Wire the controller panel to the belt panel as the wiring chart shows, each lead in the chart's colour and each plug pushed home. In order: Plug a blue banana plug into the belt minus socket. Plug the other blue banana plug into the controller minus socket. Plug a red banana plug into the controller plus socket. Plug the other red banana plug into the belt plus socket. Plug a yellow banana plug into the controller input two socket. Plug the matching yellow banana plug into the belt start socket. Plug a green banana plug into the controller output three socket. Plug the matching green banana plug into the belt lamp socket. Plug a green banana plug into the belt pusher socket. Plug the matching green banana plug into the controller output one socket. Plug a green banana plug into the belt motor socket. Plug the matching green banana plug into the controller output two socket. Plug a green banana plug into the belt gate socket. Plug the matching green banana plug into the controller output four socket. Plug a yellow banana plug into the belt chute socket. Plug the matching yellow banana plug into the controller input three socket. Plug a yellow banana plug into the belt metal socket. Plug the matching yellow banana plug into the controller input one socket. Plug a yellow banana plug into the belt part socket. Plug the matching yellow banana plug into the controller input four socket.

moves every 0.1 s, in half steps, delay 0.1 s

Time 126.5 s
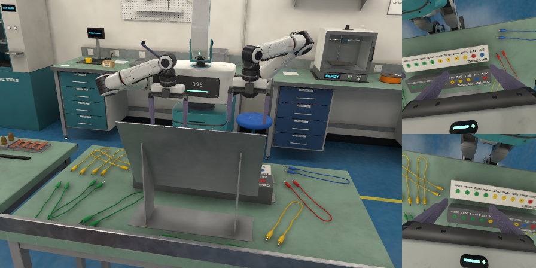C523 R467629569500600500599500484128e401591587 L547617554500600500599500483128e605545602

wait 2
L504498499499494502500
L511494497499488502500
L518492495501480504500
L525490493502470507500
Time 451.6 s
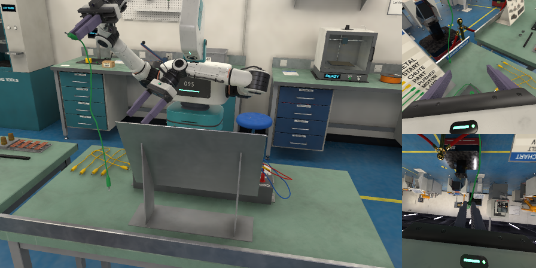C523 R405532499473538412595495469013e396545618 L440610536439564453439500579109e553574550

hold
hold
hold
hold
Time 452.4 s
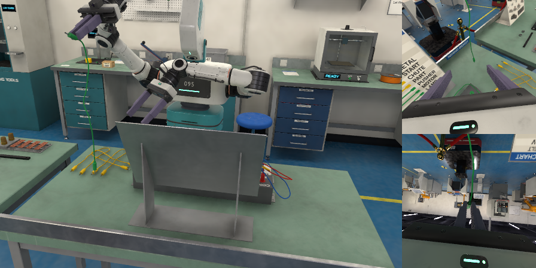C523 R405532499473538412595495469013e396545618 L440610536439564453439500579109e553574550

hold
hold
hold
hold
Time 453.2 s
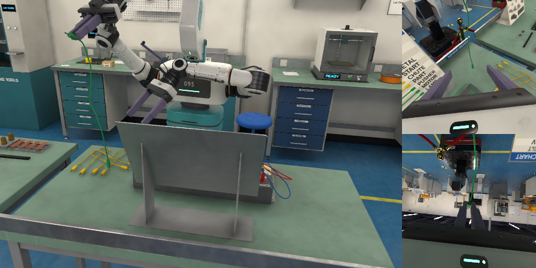C523 R405532499473538412595495469013e396545618 L440610536439564453439500579109e553574550

hold
hold
hold
hold
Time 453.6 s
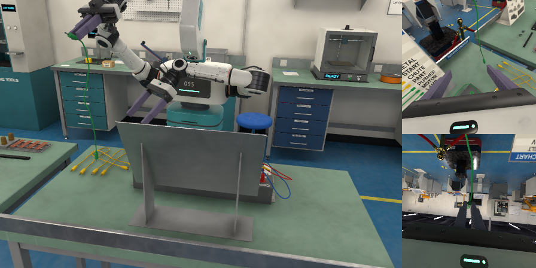C523 R405532499473538412595495469013e396545618 L440610536439564453439500579109e553574550

hold
hold
hold
hold
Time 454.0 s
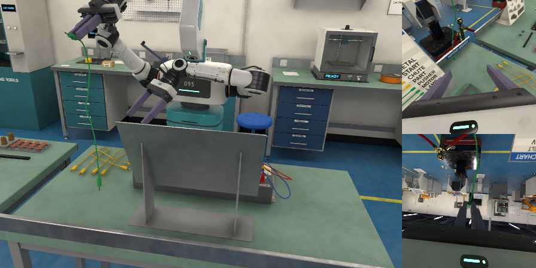C523 R405532499473538412595495469013e396545618 L440610536439564453439500579109e553574550

hold
hold
hold
hold
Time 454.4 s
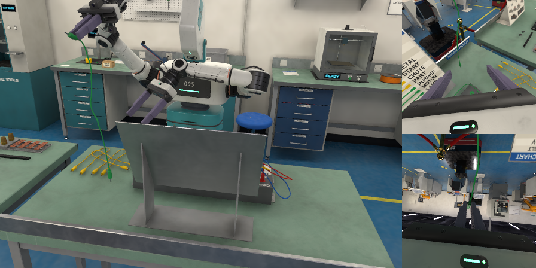C523 R405532499473538412595495469013e396545618 L440610536439564453439500579109e553574550

hold
hold
hold
hold
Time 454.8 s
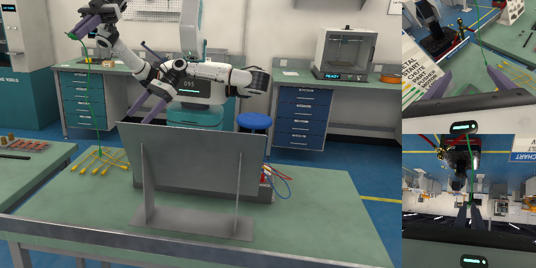C523 R405532499473538412595495469013e396545618 L440610536439564453439500579109e553574550

hold
hold
hold
hold
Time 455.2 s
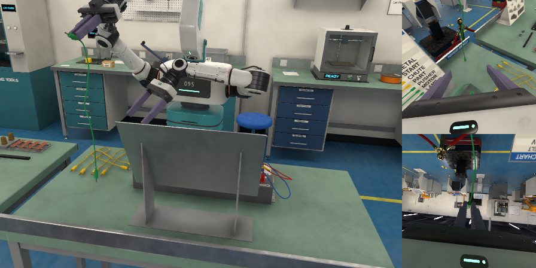C523 R405532499473538412595495469013e396545618 L440610536439564453439500579109e553574550

hold
hold
hold
hold
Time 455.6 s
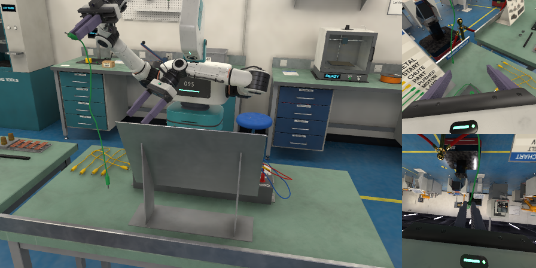C523 R405532499473538412595495469013e396545618 L440610536439564453439500579109e553574550

hold
hold
hold
hold
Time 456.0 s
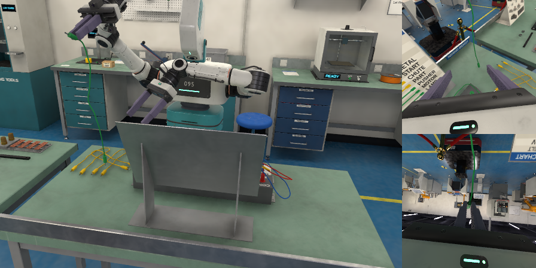C523 R405532499473538412595495469013e396545618 L440610536439564453439500579109e553574550

hold
hold
hold
hold
